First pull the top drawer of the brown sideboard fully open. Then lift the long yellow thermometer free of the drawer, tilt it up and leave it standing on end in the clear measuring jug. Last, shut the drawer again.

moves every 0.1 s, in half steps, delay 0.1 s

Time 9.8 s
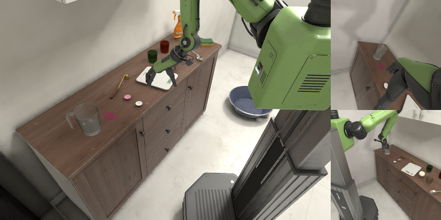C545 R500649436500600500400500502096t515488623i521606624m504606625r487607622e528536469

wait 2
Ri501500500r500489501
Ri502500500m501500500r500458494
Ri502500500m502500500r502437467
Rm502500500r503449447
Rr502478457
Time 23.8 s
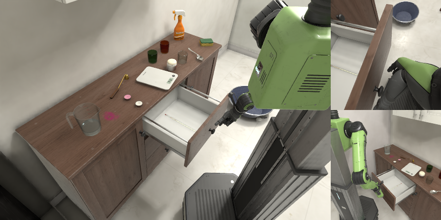C545 R582732450430566473545569556068t515490624i515603624m506543575r490541566e645623443

R498468494504498485500t500511497i500487492
R497460493507498480500t500511491i500486486
R497454493509498475500t501513483i501488484
R493448494510498474500i501490490
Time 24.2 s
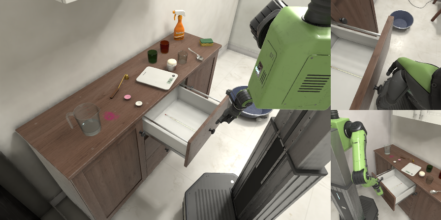C545 R582726449439575475552562559041t515507621i515583618m506543575r490541566e647620445

R491448495510498474500t501511491i501490496
R490450498511498476500t501511497i501491499
R485450500511498476500t501510499
R480454504512498473500t500504499i500499499
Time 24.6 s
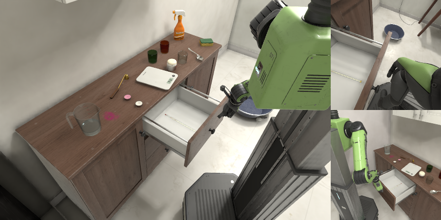C545 R581715449455587481561546565021t517521607i517570608m506543575r490541566e646619447

R473458509512496473500t500502498i501494497m500500498r500500499
R463468516512494473500t499496500i500498500m500501500r500500501
R451480523510492474500t500502500
R434498533510490472500t500504499i500497500m500500501r500499500
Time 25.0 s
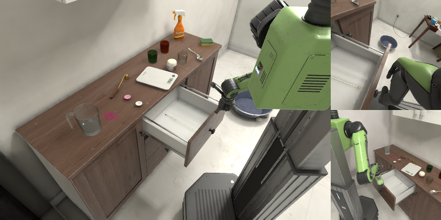C545 R576706451473596488566527570014t517525606i518565606m506543573r490541565e639626448

R420516543506490469500t501513496i502489495m500500497r500500497
R410534549501490467500t500501500i500498500m500499500r500500499
R408546550497490468500i499504502m500500501r500500501
R418548546493492473500t500495502
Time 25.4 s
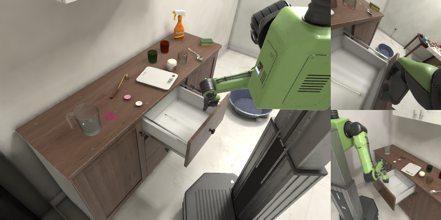C545 R561710459496600491565509576004t517533604i519559605m506543572r490540564e617641448

R430544541491494480500
R446536532492496486500
R458528524493498488500
R473520518494500492500
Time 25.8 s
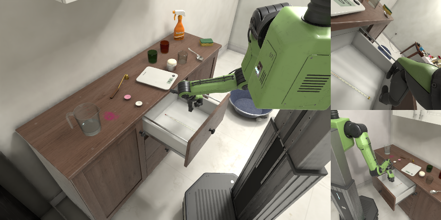C545 R546719468514598485562503578012t517528606i517566608m506544574r490540566e593648447

R481512512
R492504506500498500500
R499500503500498500500
R503500501500500500500
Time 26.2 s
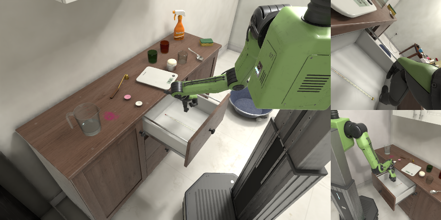C545 R541722470518597482562503579012t517528606i517566608m506544574r490540566e586649447

hold
hold
R500506500e500508500
R500518500e500520500
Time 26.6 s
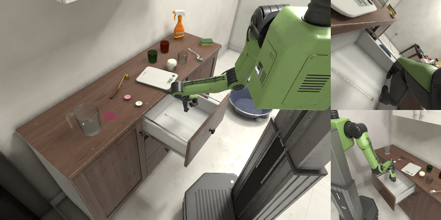C545 R541722470518597482562503579012t517528606i517566608m506544574r490540566e586649447

R499532498e500534500
R499544498e499542498
R499552498e497544497
R500550500e497544497
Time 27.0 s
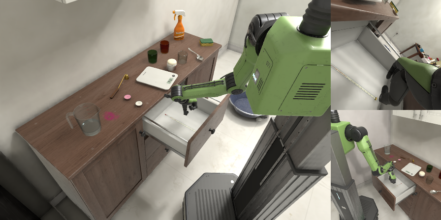C545 R542730470518597482562503579012t517528606i517566608m506544574r490540566e586655447

R500548500e497544499
R500544500e500544500
R499544498e500544500
R499546498e500544500
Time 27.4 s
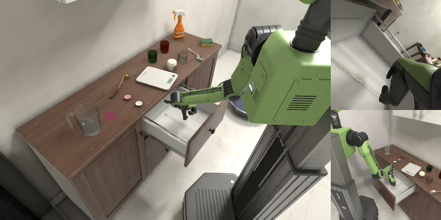C545 R541741470518597482562503578012t517528606i517566608m506544574r490540566e585665447

R500546500e500544500
R500542500e500544500
R500544500e500544500
R500544500e500544500
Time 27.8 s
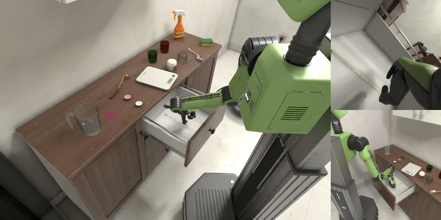C545 R541750470518597482562503578012t517528606i517566608m506544574r490540566e585675447

R499538498e501544502
R499526498e503538503
R500512500
hold
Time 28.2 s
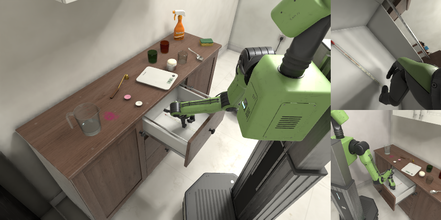C545 R541758470518597482562503579012t517528606i517566608m506544574r490540566e586684447

hold
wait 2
R500502500
R500506500
R497510499
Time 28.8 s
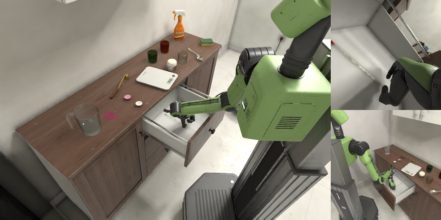C545 R541758470518597482562503579012t517528606i517566608m506544574r490540566e586684447

R497510499
R498510501500500500500
R500510500
R499510498500500500500
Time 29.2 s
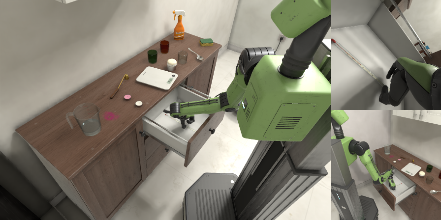C545 R541760470518597482562504578012t517528606i517566608m506544574r490540566e585684447

R499510498498500501500
R498510501
R498510501
R500508500
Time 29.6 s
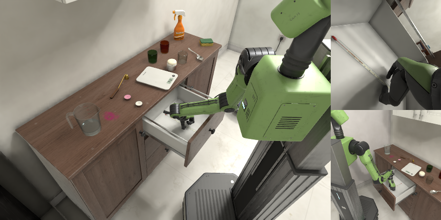C545 R541762470517597481562505578012t517528606i517566608m506544574r490540566e584685446

R502508499
R500508500
R499506498500500500500
R500500500
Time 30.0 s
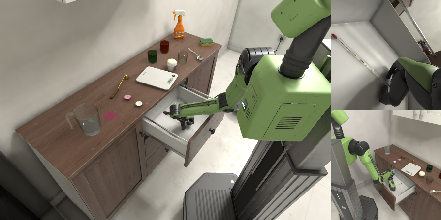C545 R541764470517597480562505578012t517528606i517566607m506544574r490540566e583685446

R500500500
hold
hold
hold
hold
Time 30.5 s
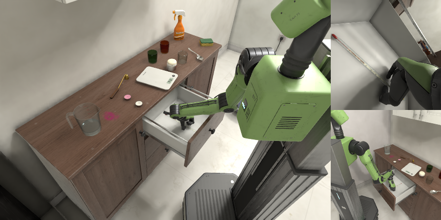C545 R541763470517597480562505578012t517528606i517566608m506544574r490540566e583685446

Rt500501500i500499500
R499502498t500505500i500495500
hold
Ri500495500
Rt500502500i500495500
hold
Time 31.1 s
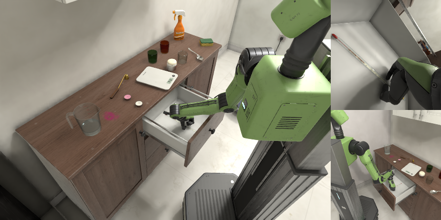C545 R541763470517597480562505578005t517532606i518561607m506544574r490540566e583685446

Rt500502500i500496500
Rt500503500i500496500
Ri500496500
Rt500503500i500496500
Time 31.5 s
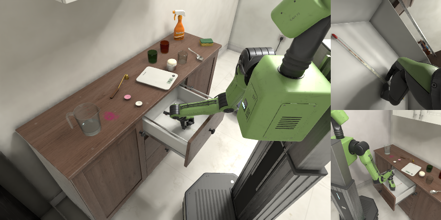C545 R541763470517597480562505578000t517535606i519557608m506544574r490540566e583685446

Rt500500499i500499499
Rt501504497i501496497m500500497r500501498
Rt501507495i501493495r500500497
Rt501508496m500500497r500500497
Rt500507497i501493497m500500497r500500497
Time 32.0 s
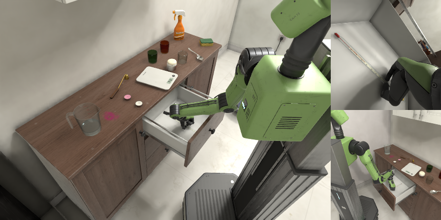C545 R541764470517596480562505578000t518535606i519556607m506544572r490540564e583685446

Rt500504499i500496499m500500497r500500497
Rm500500497r500500497
Rt501505498i501495498m500500497r500501497
Rt501506497i501494497m500500497r500501497
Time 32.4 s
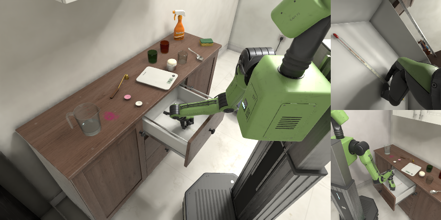C545 R541763470517597480562505578000t517535606i519556607m506544568r490540560e583685446

Rt501507496i501493496m500500497r500501497
R498496501500496500500t501508496i502492496m500500497
R498488501497492499500t501509495r500501498
R498478501496486500500t500507497i501493497m500501498
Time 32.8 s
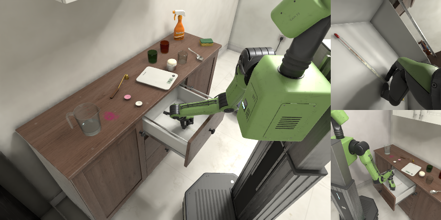C545 R541763470518596480561505579000t518535606i519556608m506544564r490542557e583685446

R496470502496478500500t501504498i500496498r500501499
R497460503494472501500t501503499
R497454503493468499500t501503498
R496454502494468501500r500500501
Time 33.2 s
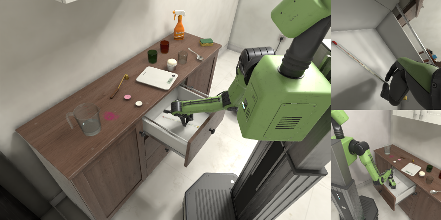C545 R540755471521596479546509588000t518535606i519556608m506545563r490543556e587684448

R496458500496470500500t500504498m500500501
R496466500496476502500
R497474499498482501500
R498484501498490501500
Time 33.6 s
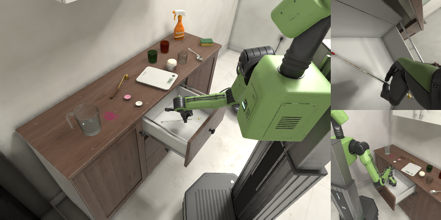C545 R539747471525595481527512596000t518535606i519555608m506545564r490543557e593682452

R498494501500496500500
hold
hold
R498492501500494500500
